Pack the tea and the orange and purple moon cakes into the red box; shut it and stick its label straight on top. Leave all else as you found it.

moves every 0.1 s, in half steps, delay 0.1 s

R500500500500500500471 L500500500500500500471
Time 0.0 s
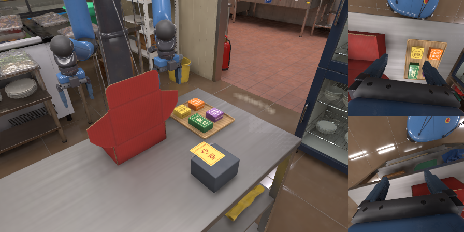C535 R395620455500600500582500557094e389586531 L487614471500600500582500557094e481580547

R515492494497500498500 L513496510497500498500
R537478484492500493500 L533488523493500496500
R556464474485500489500 L555482538491500492500
R570456468482500487500 L569478548489500491500
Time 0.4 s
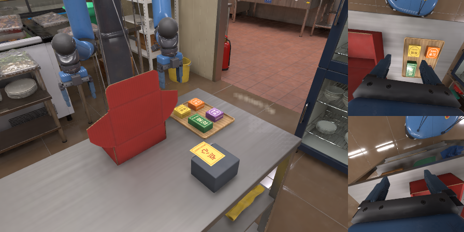C535 R402616451504600494582500557079e388586529 L494611476503600496583500557065e482582552

R580452464480500487500 L575474554487500490500
R581450463480500487500 L577474555485500489500
R582450461481500485500 L575474554485500489500
R580448460479500484500 L576474552485500489500
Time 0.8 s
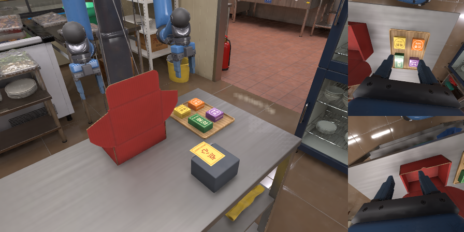C535 R420605443514597479583500556065e389586522 L511606487510598484583501556065e484585564

R572454465480500487500 L576474552488500489500
R562460471484500488500 L575474554488500489500
R546470480489500491500 L575474554485500489500
R526482487494500494500 L576474552485500489500
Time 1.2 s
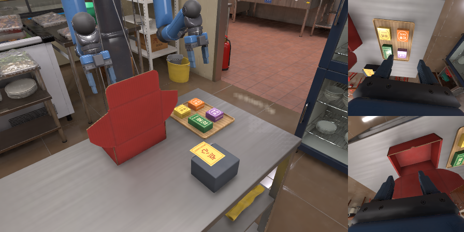C535 R434596436522592468583500556065e391586516 L527600499517595474583501556065e483586573

R509494496497500496500 L569476548487500490500
R503498499 L555478540491498492500
L536486525494498494500
L516494509
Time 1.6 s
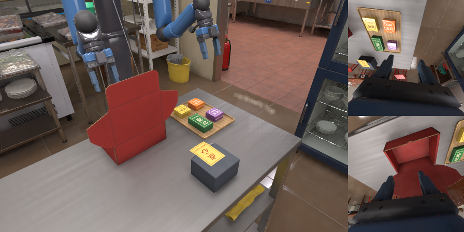C535 R435595436523591467583500556065e392586515 L540595508522591466583501556065e482586576

hold
L500500500501500498500
hold
hold
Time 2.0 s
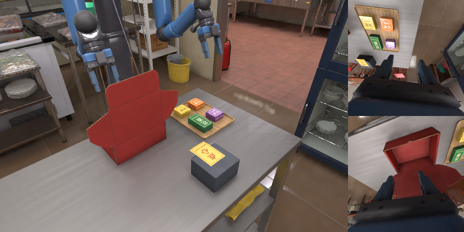C535 R435595436523591467583500556065e392586515 L540595508523591467583500556065e482586577

B500497501
B499491502
B499481504
B498472505
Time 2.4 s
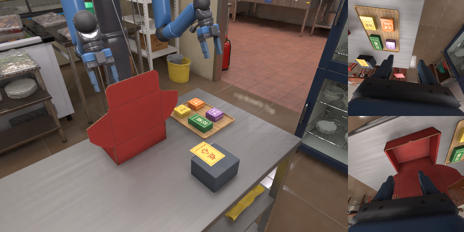C535 R433595435523591467582500557065e389586513 L538596507523591466582500557065e479586575

B498463507
B497457509
B497452510
B497449510
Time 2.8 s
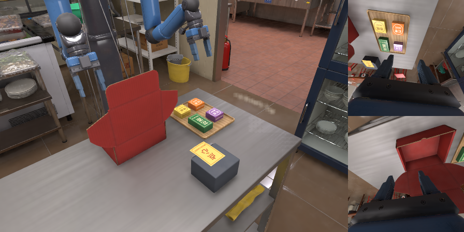C535 R420595425524591467581500559065e374586503 L523595500524591467581500559065e463586567

B497447511
B496447511
B496448511
B497452510
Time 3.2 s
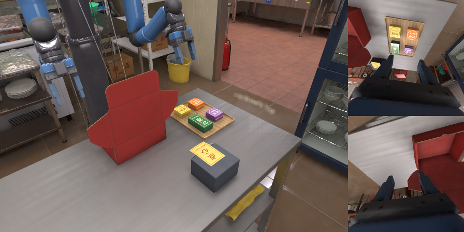C535 R405595413525591468579500561065e356586489 L505595491525591468579500562065e442586556

B498456509
B498463507
B498470506
B498479504
